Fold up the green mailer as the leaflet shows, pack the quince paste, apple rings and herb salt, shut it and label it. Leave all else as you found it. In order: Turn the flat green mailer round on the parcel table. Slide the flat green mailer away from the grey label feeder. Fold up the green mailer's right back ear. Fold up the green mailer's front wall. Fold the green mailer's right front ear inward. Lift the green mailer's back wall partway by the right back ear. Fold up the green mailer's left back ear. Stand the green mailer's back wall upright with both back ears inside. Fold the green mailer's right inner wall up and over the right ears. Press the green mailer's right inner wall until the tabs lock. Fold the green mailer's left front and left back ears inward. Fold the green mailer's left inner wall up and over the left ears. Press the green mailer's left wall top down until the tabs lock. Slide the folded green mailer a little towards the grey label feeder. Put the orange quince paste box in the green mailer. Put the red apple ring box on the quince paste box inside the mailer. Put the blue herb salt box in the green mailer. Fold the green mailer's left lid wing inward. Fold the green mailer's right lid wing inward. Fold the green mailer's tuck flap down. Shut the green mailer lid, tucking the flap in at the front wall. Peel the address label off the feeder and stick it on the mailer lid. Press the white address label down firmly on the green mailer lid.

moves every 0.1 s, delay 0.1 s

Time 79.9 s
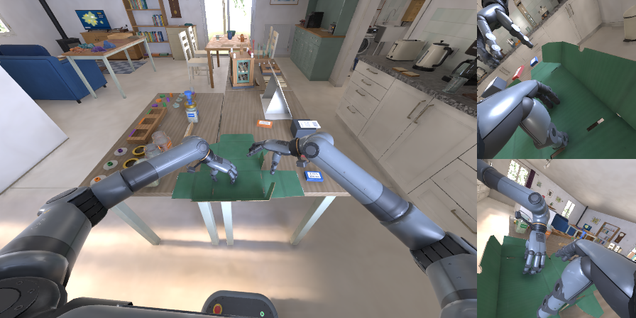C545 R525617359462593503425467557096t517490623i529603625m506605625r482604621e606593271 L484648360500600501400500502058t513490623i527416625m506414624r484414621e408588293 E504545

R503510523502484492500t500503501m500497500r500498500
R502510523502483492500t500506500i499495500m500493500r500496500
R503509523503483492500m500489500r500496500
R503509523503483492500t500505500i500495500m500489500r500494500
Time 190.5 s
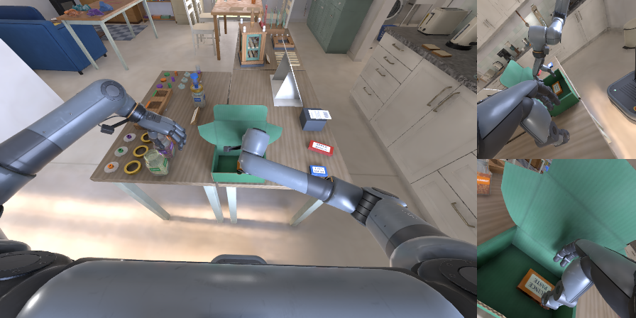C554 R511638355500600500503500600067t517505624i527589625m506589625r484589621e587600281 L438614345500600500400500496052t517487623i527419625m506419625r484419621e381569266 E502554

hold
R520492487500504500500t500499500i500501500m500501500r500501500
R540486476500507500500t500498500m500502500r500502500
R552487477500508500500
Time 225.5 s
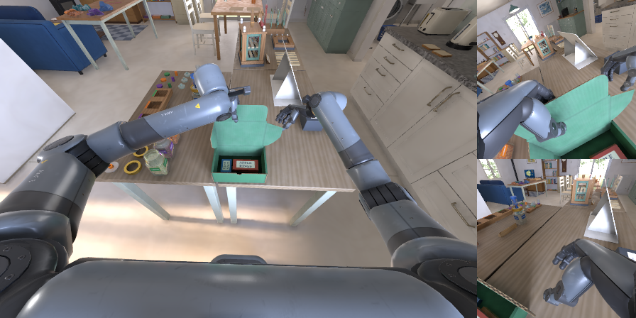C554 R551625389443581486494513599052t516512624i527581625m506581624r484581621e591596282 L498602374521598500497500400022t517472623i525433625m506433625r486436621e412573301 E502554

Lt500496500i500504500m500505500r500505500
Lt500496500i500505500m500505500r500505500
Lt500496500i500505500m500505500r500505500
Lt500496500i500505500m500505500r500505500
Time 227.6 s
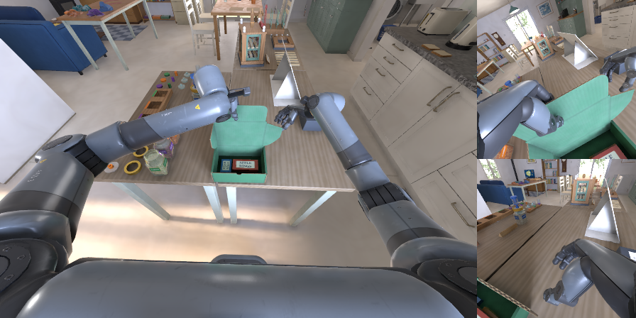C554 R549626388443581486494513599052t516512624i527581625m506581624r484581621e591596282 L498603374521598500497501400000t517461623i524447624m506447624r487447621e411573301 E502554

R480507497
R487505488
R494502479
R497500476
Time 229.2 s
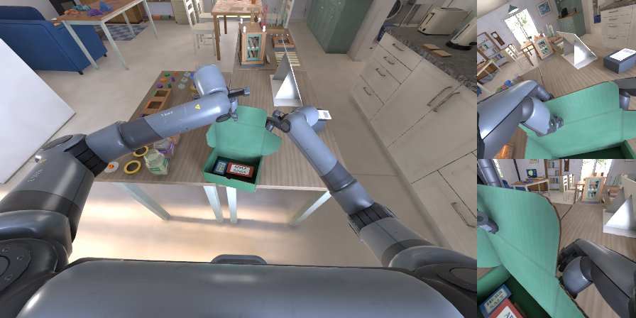C554 R523628373443581486494513599009t518541619i525564623m506570623r485571621e586606274 L498603374521598500496500400000t515462623i524449623m506446625r487443622e412573301 E502554

R497500503t500504500m500495500r501494500
R498500502t498485506i500505503m500502502r500499500
R498500502t498487506i500502503m500498502r500496500
R498500502t499492503i500500501m500497501r500496500 Lt506476490i499507497r501510495
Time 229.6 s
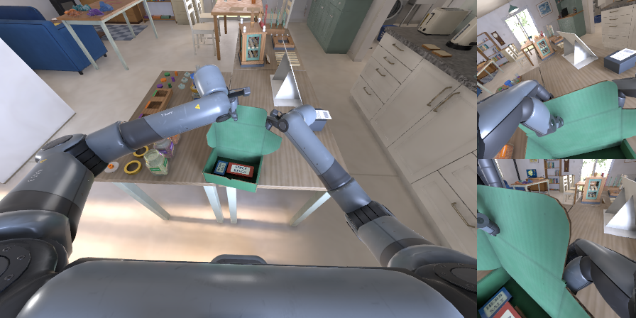C554 R522628374443581486494513599012t517537622i525563624m506568624r486567621e585606274 L498603374521598500496500400000t515462623i524449623m506446625r487443622e412573301 E502554

R497500502t500502501i499495500m500495500
Rt500505500i499494500m500495500r500495500
R498501501m500495500r500496500
R499503499t500505500i499494500m500495500r500495500
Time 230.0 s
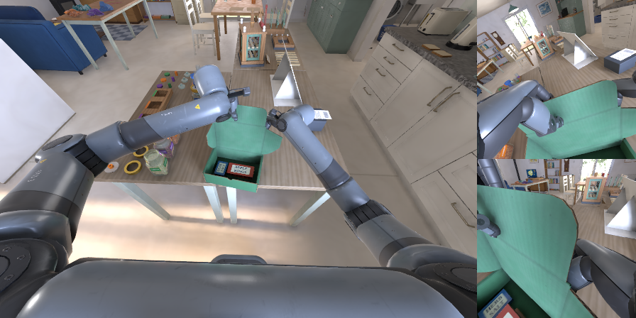C554 R521628374443581486494513599007t517536624i525559625m506562625r486562621e585606275 L498603374521598500497500400000t516462623i524449623m506446625r487443622e412573301 E502554

R500504498t500504500i499494500m500495500r500495500
R500503498t500504500m500495500r500495500
Rt500503500i500497499m500495500r500495500 Lt506477490m500508495r501508496
Ri500498499m500495500r500495500
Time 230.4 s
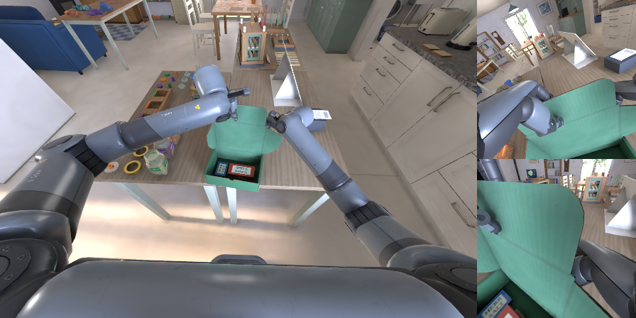C554 R521630374443581486494513599000t517541624i524553625m506555625r487555621e585607274 L498603374521598500497500400000t516462623i524448623m506446625r487444621e412573301 E502554

Rt501507498i500495498m500498499
Rt501505498i500496499m500500499
hold
R501500500
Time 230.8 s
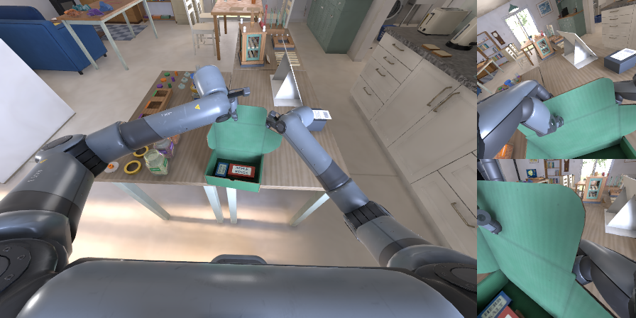C554 R521630374443581486494513599000t517542623i524553625m506554624r487551621e585607274 L498603374521598499497500400000t516461623i524448624m506446624r487444621e412573300 E502554

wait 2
R521494509t501503499i500497499r500501500
R542489516t501500500i500499499m500501500r500502500
R554490510t500493500i501509501m500506501r499508500
R557494498t500496500i500503499m500502500r500504500e528490489 Lt505483494i499506498m500506497r500506497
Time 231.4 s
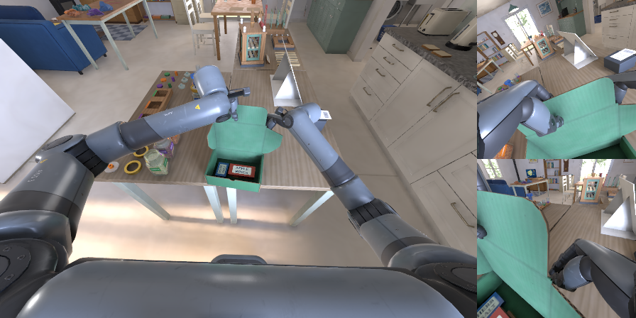C554 R530627377443581486494513599000t517542623i524553625m506554624r487552621e588604276 L498603374521598499497500400000t516461623i524448624m506446624r487444621e412573301 E502554

R556495491501498500500t500492500i501507499m500506500r499507500 Lt502494498i500502499m500502499r500502499
R554494487502495499500t500497500i500501499m500501500r500502500 L501500499t500501500i500499500m500499500r500499500
R546496480505487496500t500493500i501507500m500507500r499507500 L501496499t500501500m500499500r500499500
R540496473509478493500t500497500i500503500m500503500r500503500 L501489498
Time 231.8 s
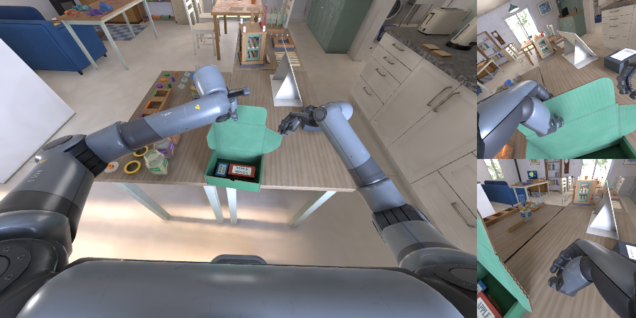C554 R556624373445582485489510599008t517534623i525559624m506559624r486560621e602599268 L498603374521598499497500400001t516463623i524447624m506445625r487443621e412573301 E502554

R536496469511474492500t500492500i501507500m500508500r499507500 L500478497
R532496468511473492500t500497500i500502500m500502500r500502500 L499469496t500501500i500497500m500498500r500498500
R512499466510473492500t500493500i501507500m500507500r499507500 L499465496t501508500i501490500m500491500r499491500
R491503463510473492500t500495500 L499468496t501516500i501484501m500486500r499491499
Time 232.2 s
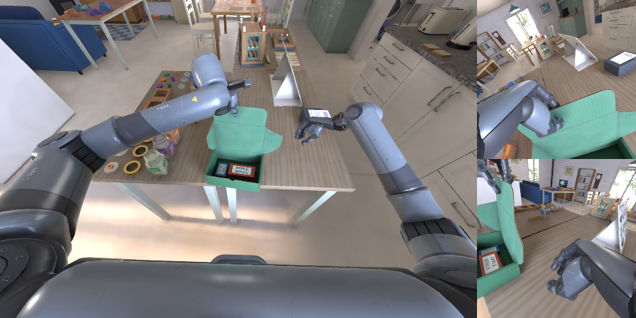C554 R571623360462591482453498588021t517528623i525565624m506566624r486566621e609596259 L498593373521598500497500400004t516465623i524445624m506443624r486441621e412568302 E502554

R476506462510473491500 L498481498t501518500i502482501m500486500r499488500
R469506463510474491500 Lt500511500m500488500r499489500
R466507464510474492500 Li501493500
R464509467510474493500 Lm500496500
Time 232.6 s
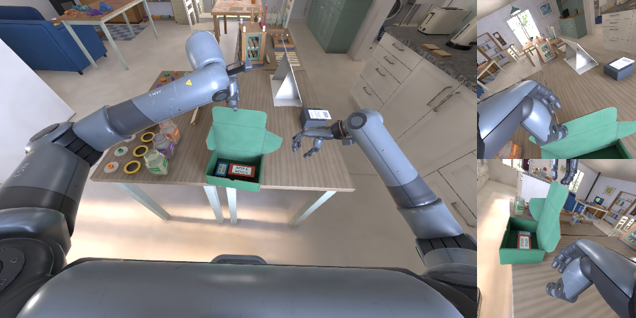C554 R561626344481597485422495563030t517524623i526570624m506571624r485571621e612597252 L498586372521598499498500400039t517482623i526426625m506427624r485427621e412566303 E502554

R456513478509476493500
R448516490508479494500 Lr500499500
R444518495508480494500
R447517496507481494500
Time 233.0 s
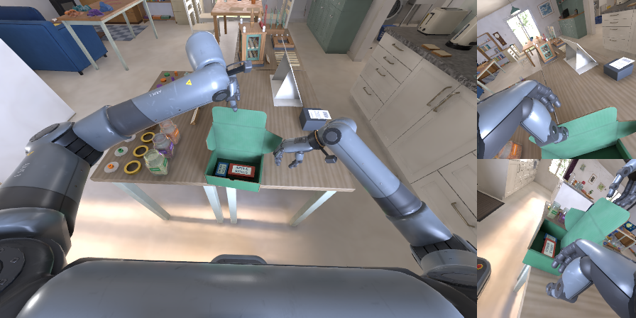C554 R544631336494600494407497535031t517523623i526570624m506571624r485571621e609599255 L498586372521598500497500400042t517483623i526424625m506424624r485424621e412566303 E502554

R467510497505488497500
R489503498
hold
hold
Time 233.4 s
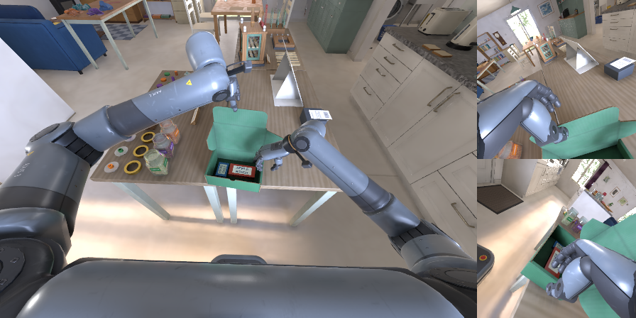C554 R530636335500600500402500518031t517523623i526570624m506571624r485571621e604601261 L498586372521598499497500400042t517483623i526424625m506424625r485424621e412566302 E502554

hold
hold
hold
R500500500
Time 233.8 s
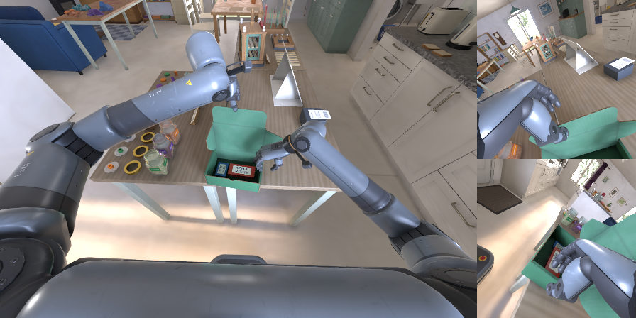C554 R530636335500600500402500518031t517523623i526570624m506571624r485571621e604601261 L498586372521598499497500400042t517483623i526424625m506424625r485424621e412566303 E502554

R500500500
hold
hold
hold
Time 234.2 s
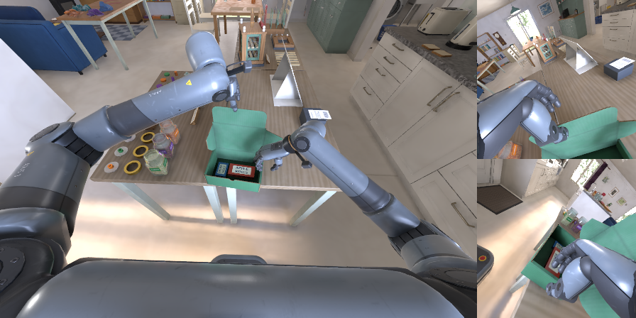C554 R530636335500600500402499518031t517523623i526570624m506571624r485571621e604601261 L498586372521598499497500400042t517483623i526424625m506424625r485424621e412566303 E502554

R493507502 L500495500
R487515504t500501500i500499500m500499500r500499500 L500490500
R488520504500499500500t500504500 L500488500
R492522502t500502500m500498500r500498500 L500489500
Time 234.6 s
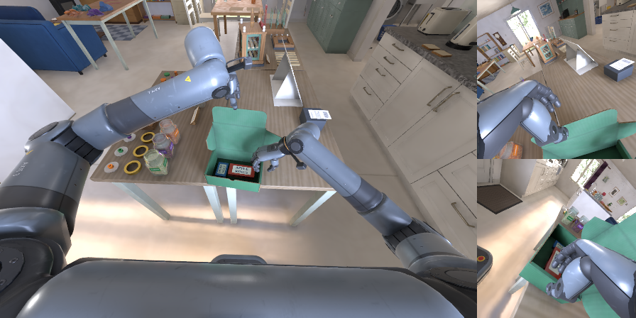C554 R526641336500600500402500517029t517525623i526570624m506570624r485570621e601603263 L498583372521598499497500400042t517483623i526424625m506424625r485424621e412565303 E502554

R496524500t500503500m500499500r500498500 L500492500e499493501
R500523499t501510498i500495499m500497499r500495500
R501515499t500504500i500496500m500496500
R500505500t500502501r500495500
